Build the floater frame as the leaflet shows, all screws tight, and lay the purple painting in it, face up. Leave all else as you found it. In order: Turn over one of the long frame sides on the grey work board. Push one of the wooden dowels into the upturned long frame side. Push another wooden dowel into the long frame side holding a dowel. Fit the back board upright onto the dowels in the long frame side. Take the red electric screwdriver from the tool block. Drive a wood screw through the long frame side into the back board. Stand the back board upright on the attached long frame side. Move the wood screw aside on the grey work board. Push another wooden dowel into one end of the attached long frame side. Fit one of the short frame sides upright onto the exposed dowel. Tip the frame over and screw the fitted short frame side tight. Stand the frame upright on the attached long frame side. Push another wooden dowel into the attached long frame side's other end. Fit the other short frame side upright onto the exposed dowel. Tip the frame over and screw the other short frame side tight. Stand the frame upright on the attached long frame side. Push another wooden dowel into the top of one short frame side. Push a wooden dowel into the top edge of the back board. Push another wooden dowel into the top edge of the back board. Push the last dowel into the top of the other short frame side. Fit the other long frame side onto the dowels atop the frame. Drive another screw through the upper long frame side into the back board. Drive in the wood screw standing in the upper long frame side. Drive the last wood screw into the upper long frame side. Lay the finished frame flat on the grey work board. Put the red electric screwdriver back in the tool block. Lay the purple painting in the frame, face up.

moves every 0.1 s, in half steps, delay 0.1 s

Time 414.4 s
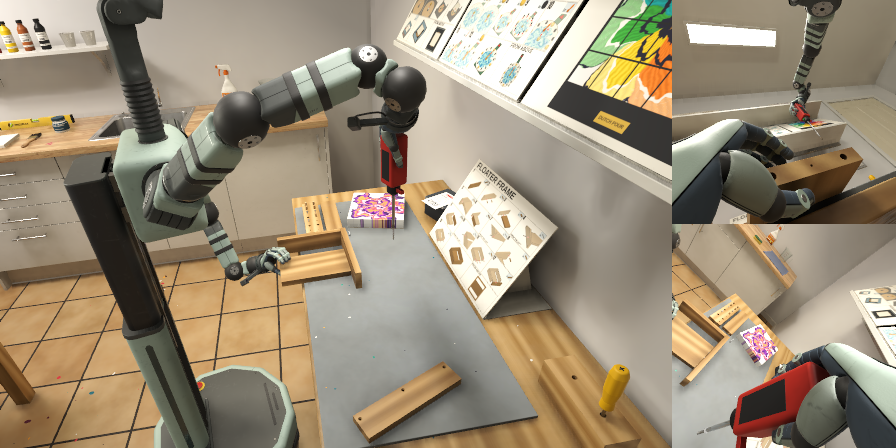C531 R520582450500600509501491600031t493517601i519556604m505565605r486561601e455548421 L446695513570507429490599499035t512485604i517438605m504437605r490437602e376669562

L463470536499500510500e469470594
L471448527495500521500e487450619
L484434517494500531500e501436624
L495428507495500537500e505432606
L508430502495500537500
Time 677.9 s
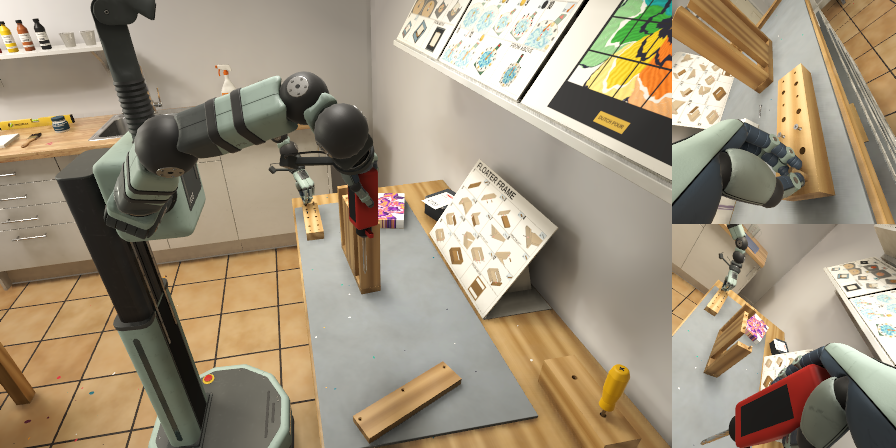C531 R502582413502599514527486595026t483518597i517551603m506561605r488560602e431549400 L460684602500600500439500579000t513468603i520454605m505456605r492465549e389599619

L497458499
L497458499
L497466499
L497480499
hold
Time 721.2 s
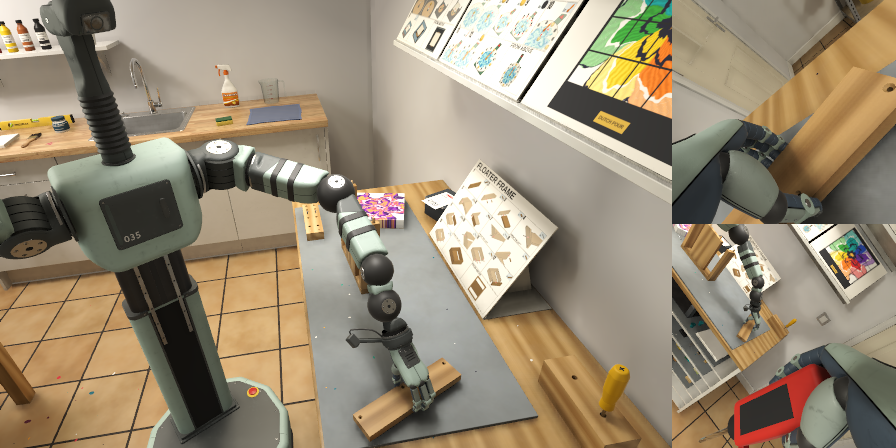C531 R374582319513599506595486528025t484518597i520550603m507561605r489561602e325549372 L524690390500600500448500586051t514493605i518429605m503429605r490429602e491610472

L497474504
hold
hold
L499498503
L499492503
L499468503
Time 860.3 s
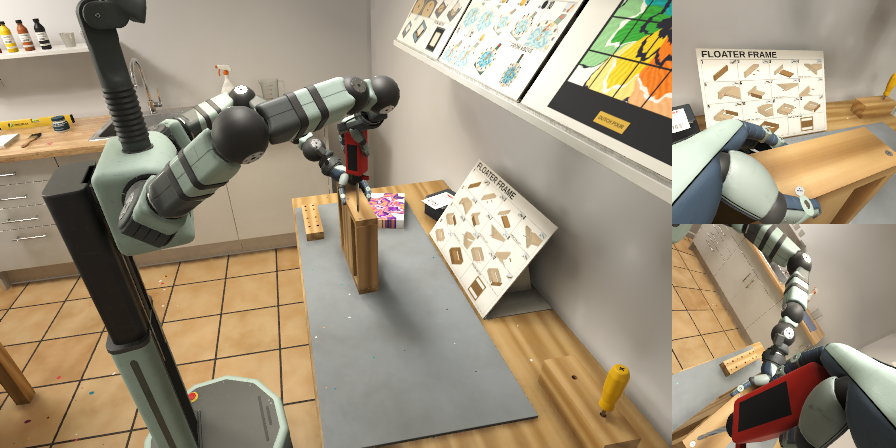C531 R502590482494599515461484591027t486518598i520552603m506562605r489559602e455552413 L505638511509562422403489480050t512493605i517430605m503432605r489432602e421581581

R514484424500520500500 L430498483506500469500
R514482413499522498500t527548479 L419502480508500464500
R517482409499522498500 L418508478507500462500
R521482409499524498500 L421512476506502460500
R524484410500524500500 L425518475506502460500
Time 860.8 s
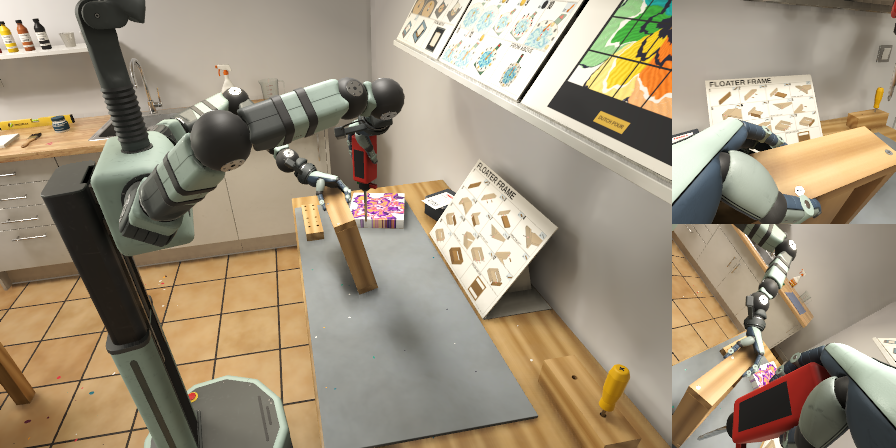C531 R506587464497599516476484596026t486518598i520551603m506562605r489559602e449550403 L489638508526562426403517480050t513493605i517430605m503432605r489432602e413585590

R524484410500524500500 L428522473506502460500
R520482410499524498500 L430528472506502460500e492612502
R518482411497524499500 L431532473506504460500e489624492
R515484426497518499500 L433538477506504460500
R512488446499514498500 L437544480505502459500
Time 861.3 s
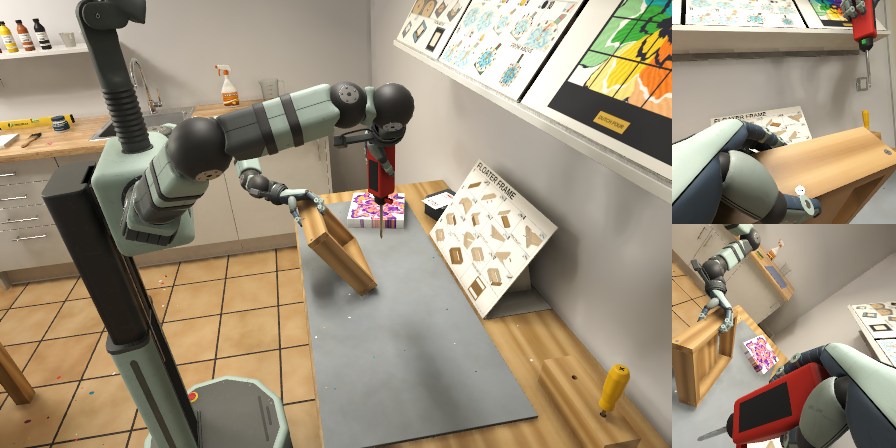C531 R513583440500599515498485599026t485518597i520551603m506562605r489560602e443550395 L472645502544555429414549484050t513493605i517430605m503432605r489433602e409609592

R504492470 L441550479507502458500
L446556479508504459500
L449560482506504460500t502460489i499525495m501511498r501501501e464588467
Rt527547480r502492498 L452562483505504459500e448590467
L456562485505502459500e443582465
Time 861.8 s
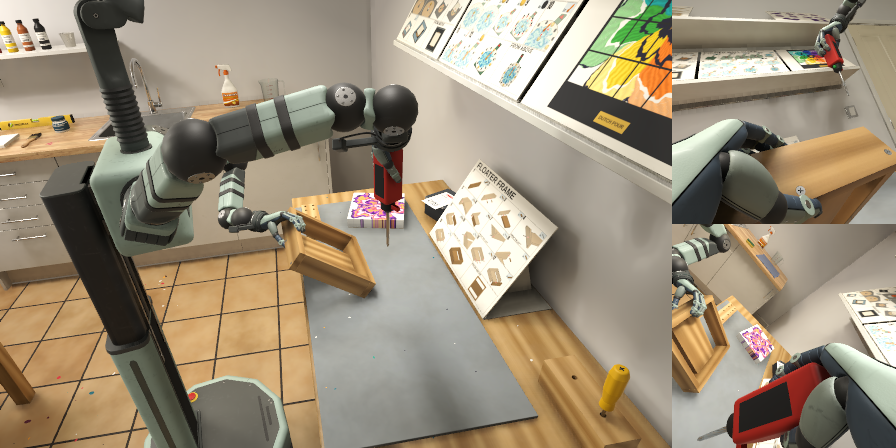C531 R515582432502599515504485599026t485518597i520551603m506562605r489560602e443550394 L458658497560542432436576489050t513494605i517430605m503433605r489433602e402636585

L458568486506502460500e445574457
L466572487507504462500e446568450
L473574487506504460500e449566439
L479576491504504461500e452566424
R498498501 L484574491505504463500e452564408
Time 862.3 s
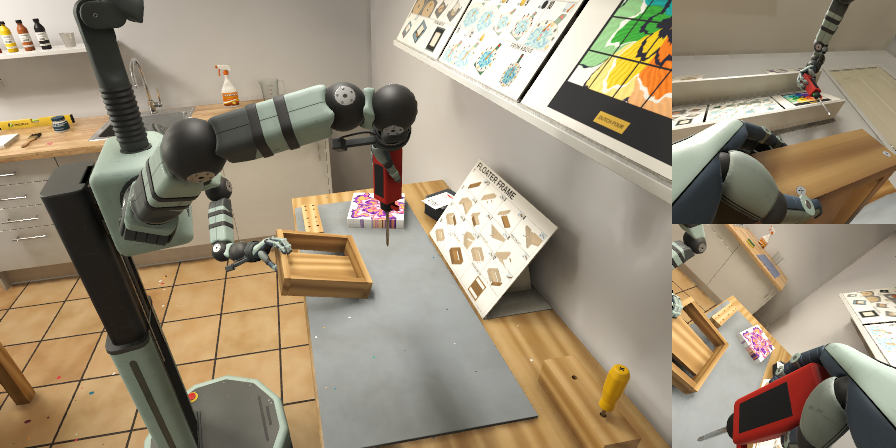C531 R515582432502599515504485599026t485518597i520551603m506562605r489560602e443550394 L449676494570522432466594495050t513494605i517430605m503433606r490433603e387655573

L488564491504504469500e459552404
L492548493502504478500e470540411
L495528496501504488500e484522445
Le497508477
Rt526547480i497478489m499483494
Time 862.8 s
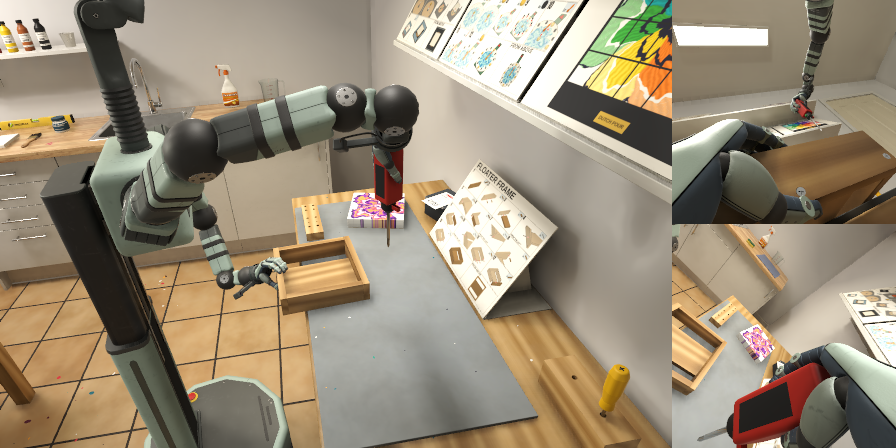C531 R515582432502599515504485599026t485518597i520551603m506562605r489560602e443550394 L446690492573507432490599500050t513495604i517431605m503434606r490433603e377667552

hold
Lt501459489m502509497r499501500
hold
Ri500478489m498485495
R496496502
R497496504
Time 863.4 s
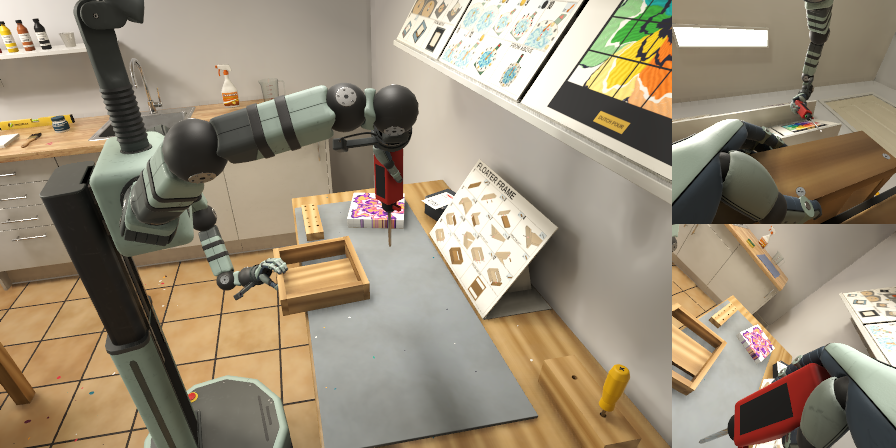C531 R515582432502599515504485599026t484518597i517552603m507561605r489560602e443550395 L446690492573507432490599500050t512495604i516431605m502434605r490433603e377667552

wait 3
Lt500478498i500512499m501505499
L498498501t501500500i500501500m500501500r500501500
Lt500501500i500499500m500499500r500499500
hold
Lt500499500i500499500m501499500r500498500
L498498501t500499500i500499500m501499500r500498500
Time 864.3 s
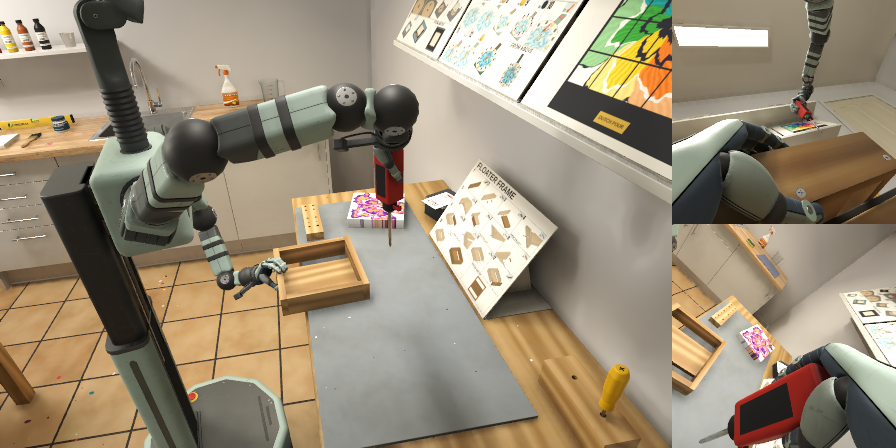C531 R515582433502599515504485599026t484518597i517552603m507561605r489560602e443550395 L446690492573507432490599499055t513498604i517429605m502432606r490431603e377667552

Lt500503500i500495500m501495500r500494500
Lt500505500i500492500m501490499r500490500
Lt500507500i501490500m501486499r500486499
Rt526546481 Li501491500r500485498
L498500501500500500500t500502500i501495500m500495500r500488498
L496500502i500499500
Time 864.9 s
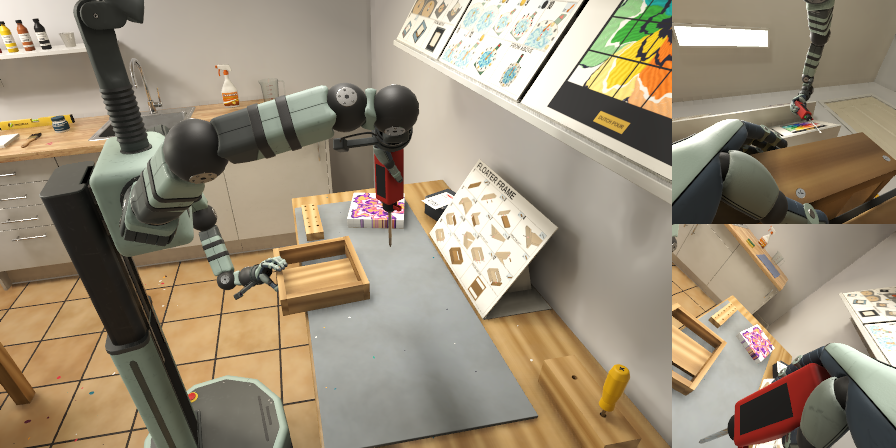C531 R515582433502599515504485599026t484518597i517552603m507561605r489560602e443550395 L446690492572507431490599499074t512505604i517418605m503418605r490416602e377667552

L484496513e481498515
L468494529t500498500i500501500m500501500e464492535
L462472534497500506500t500495500i500504500m500504500r500503501e470478571
L466444530495500516500t500492500i500507500m500508500r500504501e486458601
L481420519495500528500t500490500i500510500m500510500e498442610
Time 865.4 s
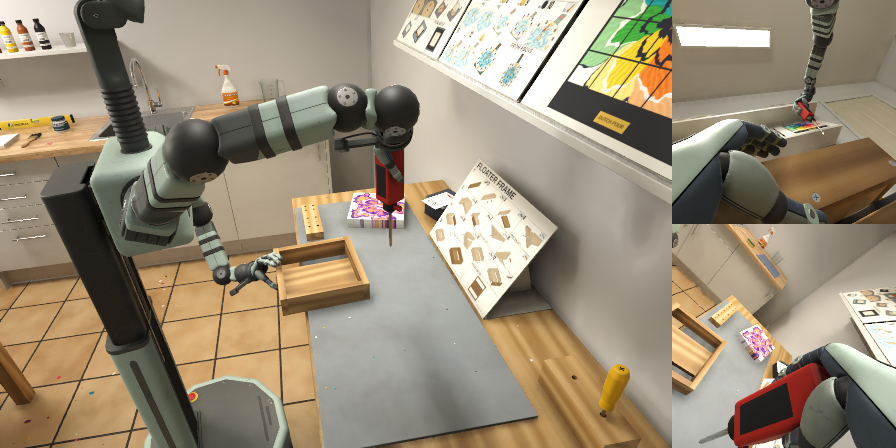C531 R515582433502599515504485599026t484518597i517552603m507561605r489560602e443550395 L441688497572508431488599499072t512503604i517418605m503418605r490410601e372665560

L491408509492500536500t500489500i500510500m500511500r500502501
L504408503490498537500t500493500i500511500m500511500
L515416503492498536500t500494500i500505500m500505500
L531432506492500536500t500495500i500505500m500504500
L544446510492500536500t500493500m500501500
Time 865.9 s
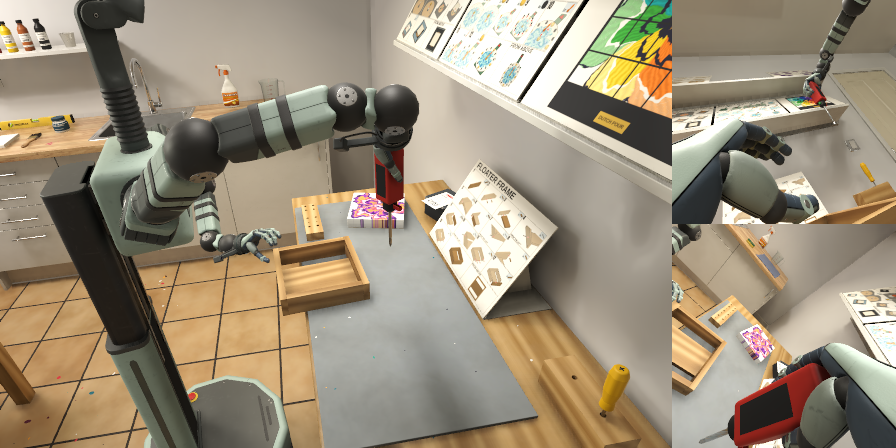C531 R515582433502599515504485599026t484518597i517552603m507561605r489560602e443550395 L441667499568526432459591493045t513490604i517433605m503433605r490414602e373651583

L563462516492500536500t500501500i501500500
L577478520492500536500t500499500i500501500m500501500r500503500e536470519
L587490521492498536500t501491498i500507499m500504499r500507500e542472514
L591494521493498538500t500501500i500501500m500501500r500506500e550470512
L593496520493500538500t500501500r500505500e556464511
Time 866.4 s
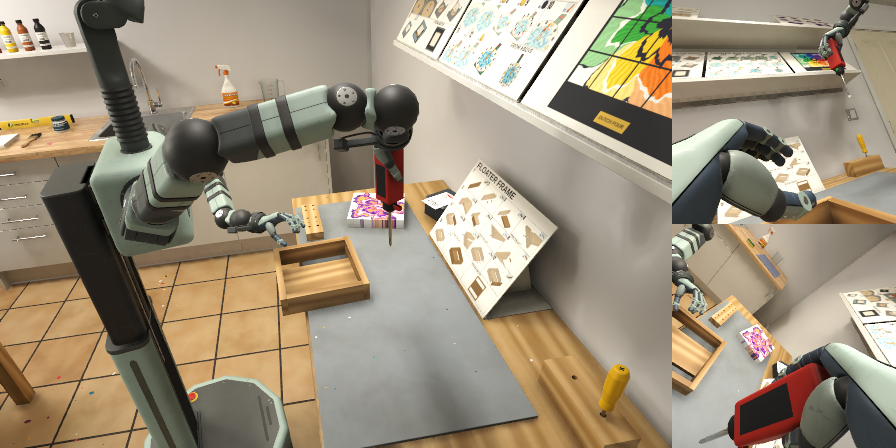C531 R515582433502599515504485599026t484518597i517552603m507561605r489560602e443550395 L458660503557542430431571487037t513485604i518436605m503435605r490417602e381642590

L594496522493500538500r500516500
Rt525546481r503491498 L592498523492498536500i500499500
L592498523492498536500
L592498523493498538500e564458493
L589500522493498538500e562462485
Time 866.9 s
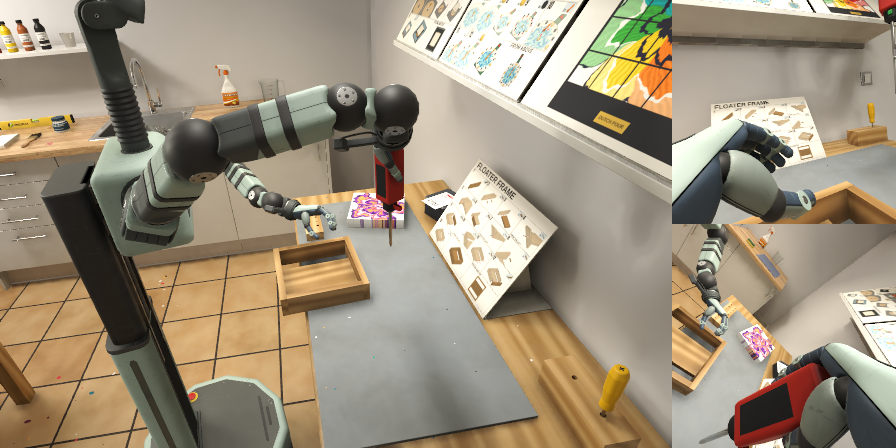C531 R515582433502599515504485599026t483518597i517552603m507561605r489560602e443550395 L483660508542554427412544482038t513486604i518435605m503435605r490434602e396631591

L574516519493498538500e558472478
L556534515493498538500
L535558511491500539500
R494496501 L519574506493500538500
L504576503495498532500
